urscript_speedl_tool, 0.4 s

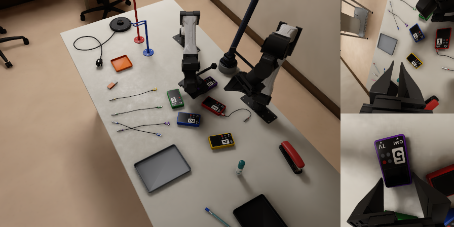R 145 1157 1031, 19 97 16, 59 1 -80, 75. L 211 862 761, -58 80 -16, 64 57 52, 18. Camera 1178, -1 80 60, 100 1 0

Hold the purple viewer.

speedl(in_tool([0.000, -0.001, 0.005, 0.00, 0.00, -0.01]), a=5) # right
rq_move(69) # right
speedl(in_tool([0.000, 0.000, 0.000, 0.00, 0.00, 0.00]), a=5) # left
rq_move(194) # left
